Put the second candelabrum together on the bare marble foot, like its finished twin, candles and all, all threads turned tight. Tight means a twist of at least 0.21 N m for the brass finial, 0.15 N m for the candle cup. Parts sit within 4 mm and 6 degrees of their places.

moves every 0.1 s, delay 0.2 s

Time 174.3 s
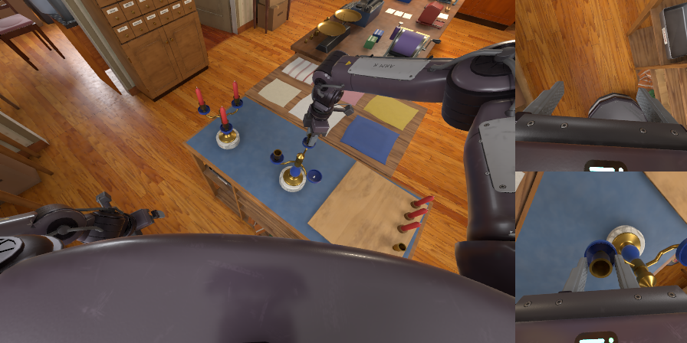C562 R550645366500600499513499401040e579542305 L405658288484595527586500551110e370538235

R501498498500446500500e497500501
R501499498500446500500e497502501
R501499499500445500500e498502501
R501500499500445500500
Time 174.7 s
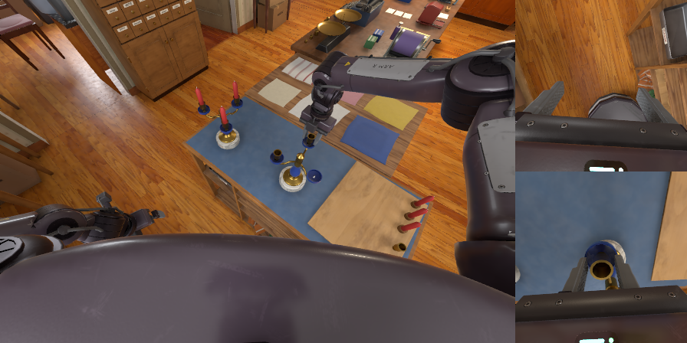C562 R551645366501600499582499443040e579542305 L405658288484595526586500551110e370538235

R501500499500446501500e500499500
R500499499500446501500e501503500
R501499498500445500500e501502500
R501499499501445500500e500501500
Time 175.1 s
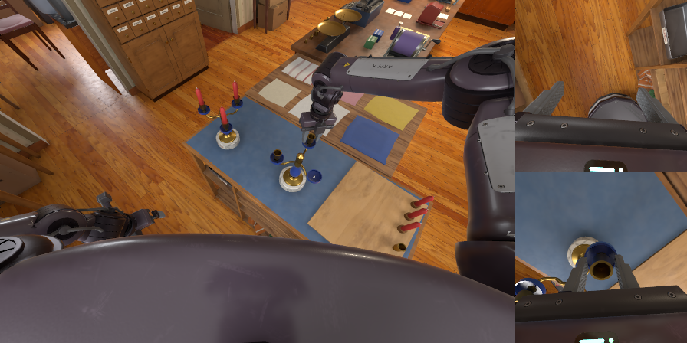C562 R551645366501600500598499522040e579541305 L405658288484595526586500551110e370538235

R501499499500446500500e498502501
R501499499500446500500e498501501
R501500499500445500500e498501501
R501500498500445500500
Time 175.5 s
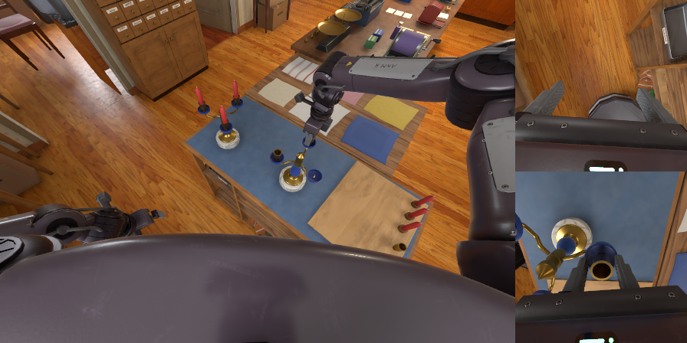C562 R551644366501600500550499587040e580541305 L404658288484595526586500551110e370537235

R501499498500449500485
R501499499500468500500
R500499499500489500500
R500499499500498500500
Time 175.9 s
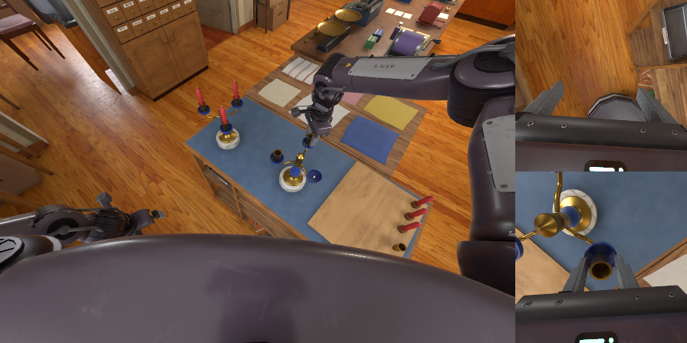C562 R551645366500600501471499596040e579539305 L405658288484595526586500551110e370538235

hold
R501500499500500501492
hold
hold
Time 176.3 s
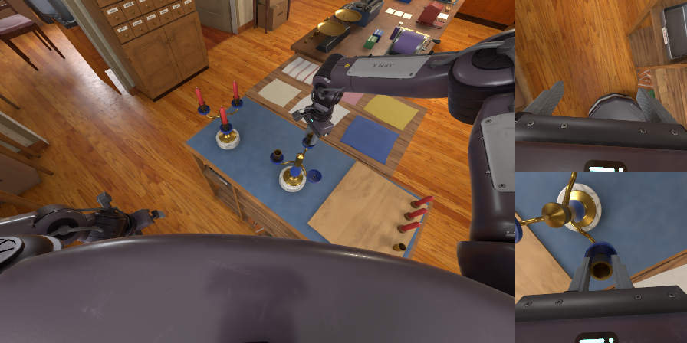C562 R550645366500600500461500592030e578538305 L404658288484595526586500551110e370538235

hold
R501500499501523500500
R501500499500546500500
R501500499500554500500
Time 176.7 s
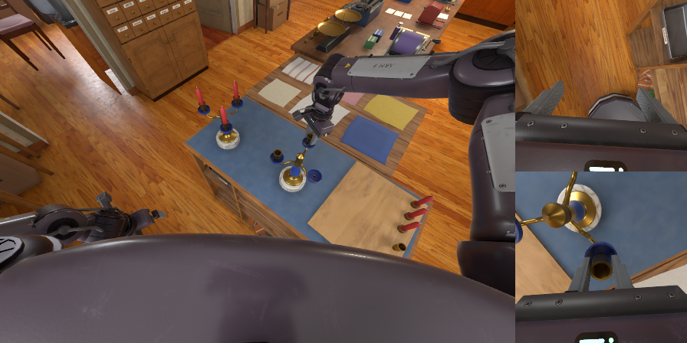C562 R551645366500600500465500594030e579538305 L405658288484595526586500551110e370538235

R501500499500555500500
R501500499500555500500
R501500498500555500500
R501500498500554500500
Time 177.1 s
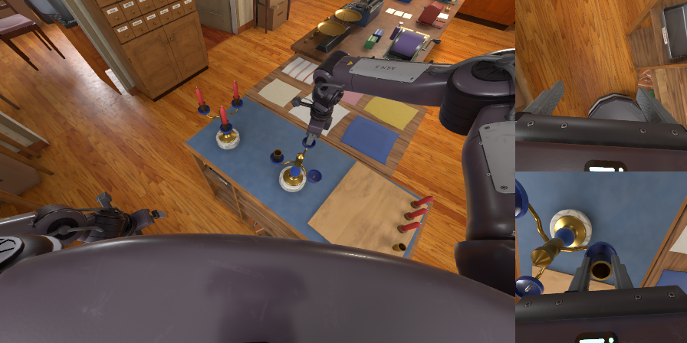C562 R551645366501600500545500589030e581544305 L405658288484595526586500551110e370538235

R501500498500554500500
R501500498501555500500e500507500
R500500498501555500500e498503501
R500500498500554500500e495501502
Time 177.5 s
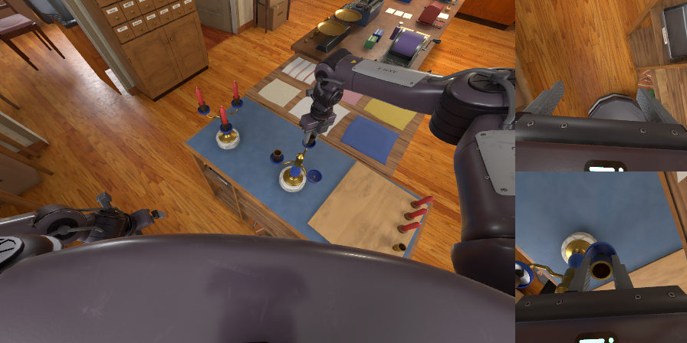C562 R551645366501600500596499527030e582549304 L404658288484595526586500551110e370538235

R500500497500554500500e496501502
R500500498500554500500e495499501
R500500498500555500500
R499500498500555500500e496503501
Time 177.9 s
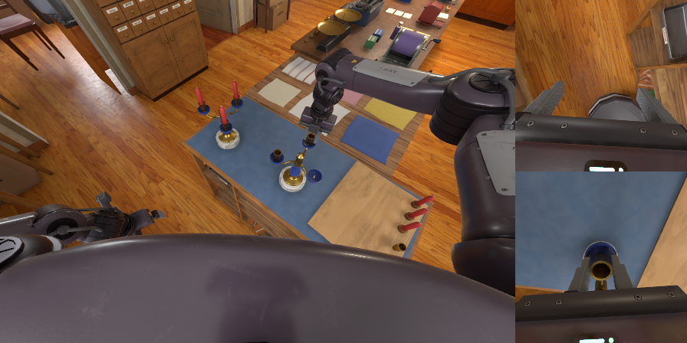C562 R551645366501600500585499447030e582550304 L404658288484595526586500551110e370538235

R499500498500555500500e495498501
R499500498500554500500
R499500498500554501500e499502501
R499500498500554501500e498499502
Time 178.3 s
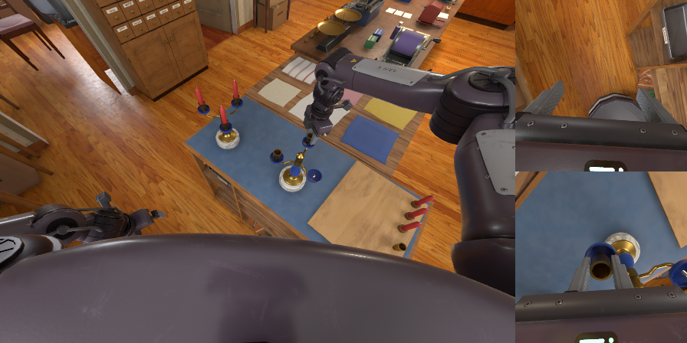C562 R551644366501600499518499402030e582549304 L404658288484595526586501551110e370538235

R499500499500554500500e496500501
R499500499500555500500e497502500
R499500499500555500500e498504500
R499500499500554500500e499502501 Le499502501
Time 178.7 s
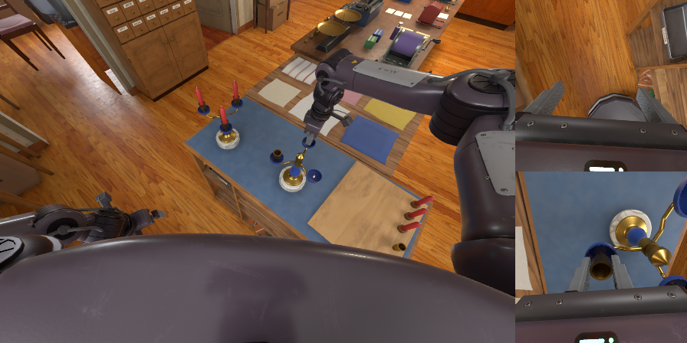C562 R551645366500600499439499420030e582550304 L404658288484595526586500551110e370538235

R499500499500554500500e499502500
R500500499500555501500e500500500 Le499500504
R500499499500551501511
R500499499500532500500
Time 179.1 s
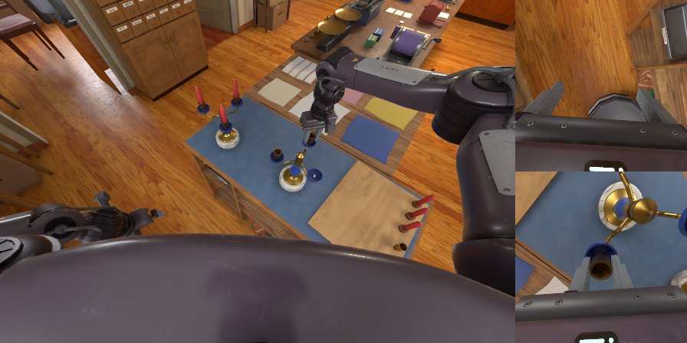C562 R551643366500600500400500491030e583548304 L404656288484595526586500551110e370536234

R500499499501512500500
hold
hold
hold
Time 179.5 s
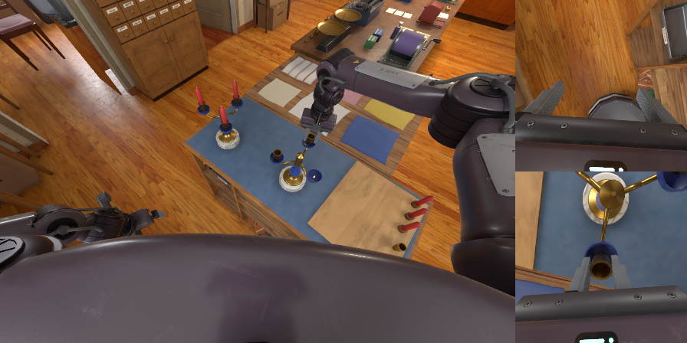C562 R551645366500600500405500531029e583551304 L404658288484595526586500551110e370537235

hold
hold
hold
hold
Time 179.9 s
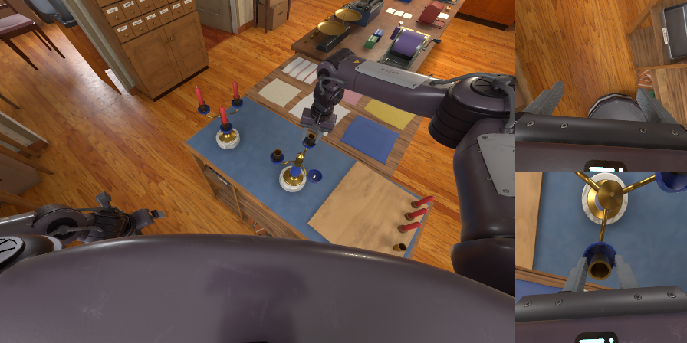C562 R550645366500600500405500530041e584551304 L405658288484595526586500551110e370537235

hold
R501499498500477500500
R501499498500454500500
R501499499500446500500e493488504
R500500499500446500500
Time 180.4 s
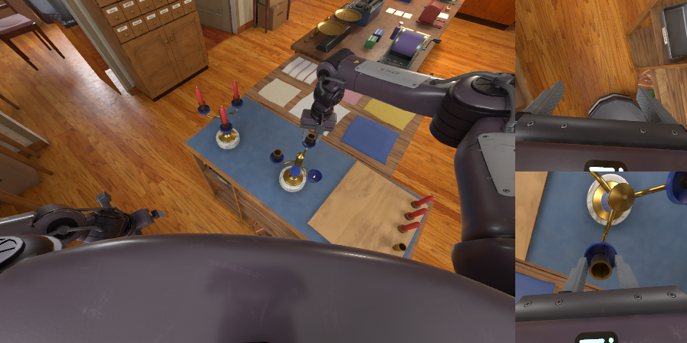C562 R551645366500600500400500507041e584551304 L405658288484595526586500551110e370537235

R500499498500445500500
R501499498500445500500e493488502
R502499499500446500500
R501499498500446500500
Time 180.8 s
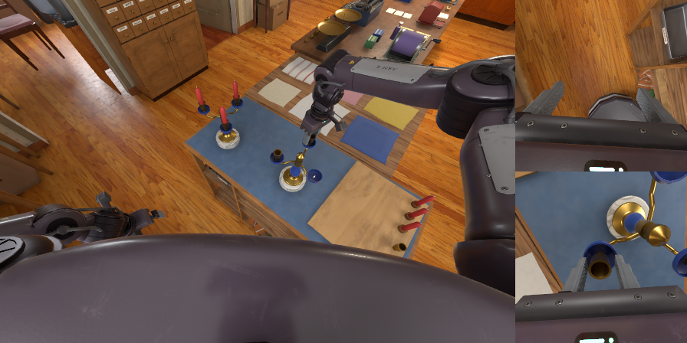C562 R550644366500600499428499431041e582546304 L405658288484595526586500551110e370537235

R501499499500446500500e495498502
R501500499500446500500e496502502
R501500499500446500500e498501501
R501500498500445500500e497502501
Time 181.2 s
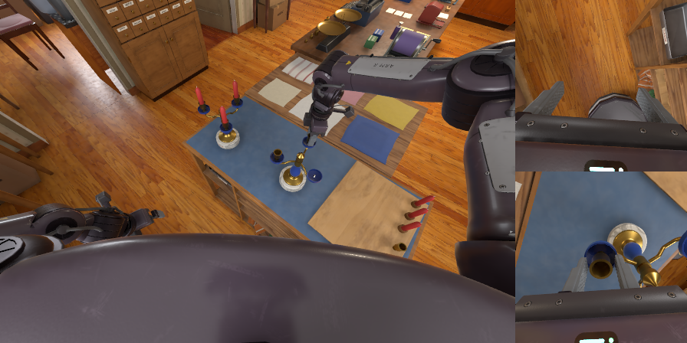C562 R551644366500600499502499400041e580542305 L405658288484595526586500551110e370538235

R501499498500445500500e498502501
R501499498500446500500e498501501
R501500498500446500500e497501501
R501499499500445500500e500500500
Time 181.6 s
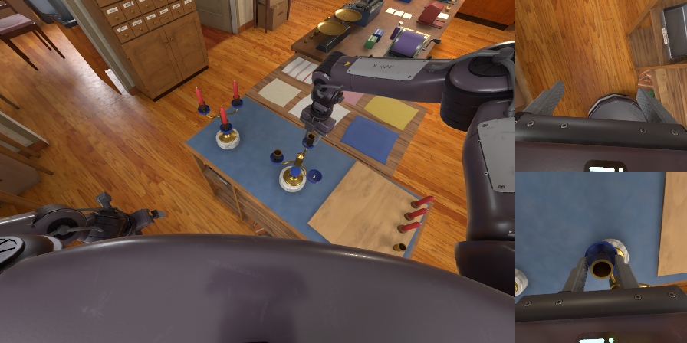C562 R551645366501600499575499434041e579542305 L405658288484595526586500551110e370538235

R501499499500445500500e500501500
R502499499500445500500e498500501
R501499499500446501500e497499501
R501500499500446501500e500502500
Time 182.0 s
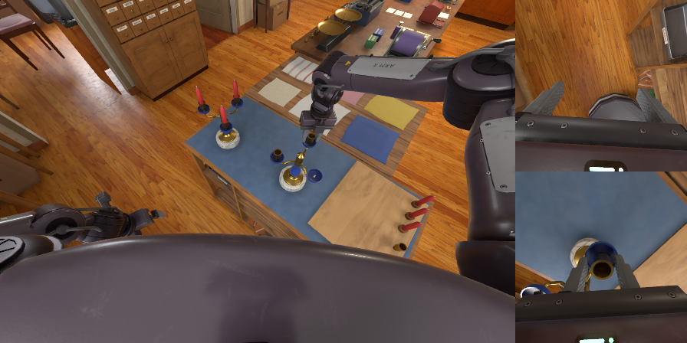C562 R551644366501600500600499501041e580541305 L404657288484595526586501551110e370537235

R500500499500445500500e499504501
R501498499500445500500e498501501
R501499499500446500500e497499501
R501500498500446500500e500501500
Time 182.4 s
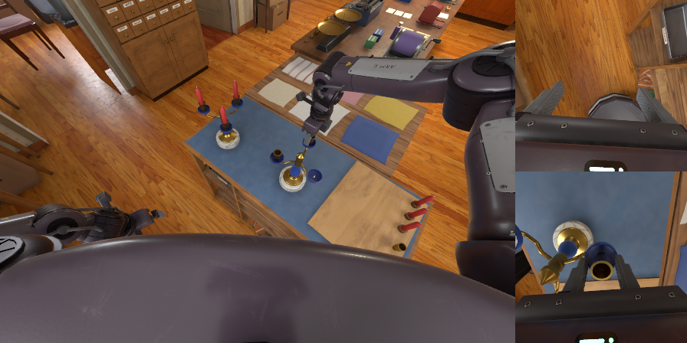C562 R550645366501600500558499581041e580542305 L405658288484595526586500551110e370538235

R500499499500445500500
R501499499500449500484
R501499499500468501500
R501500498500488501500
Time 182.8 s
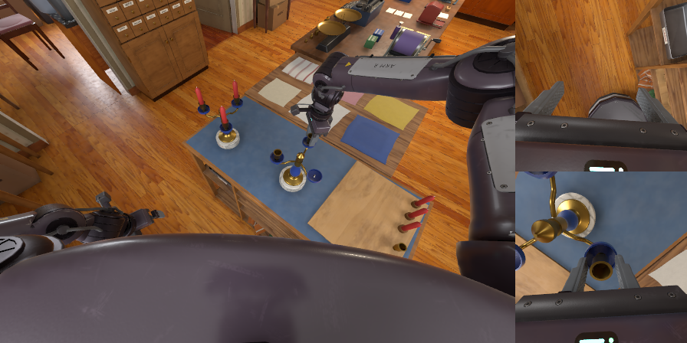C562 R551644366500600500489500599041e579540305 L404657288484595526586501551110e370537235

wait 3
R501499499500500500492
hold
hold
R501499499500523500500
R501499499500547500500
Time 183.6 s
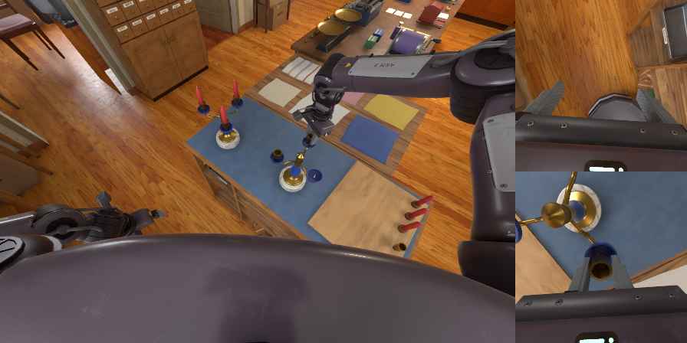C562 R551644366499600500461499592030e579538305 L405657288484595526586500551110e370537235

R501499499500554500500
R501499499500554500500
R501499498500554500500
R501499498500555500500
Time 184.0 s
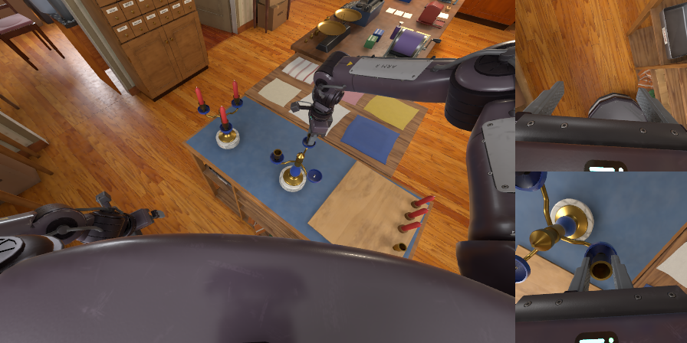C562 R551644366500600500515500599030e581542304 L405657288484595526586500551110e370537235

R501499498500555500500
R501499498500555500500
R501499498500554500500e497507502
R500499498500554500500e495500501
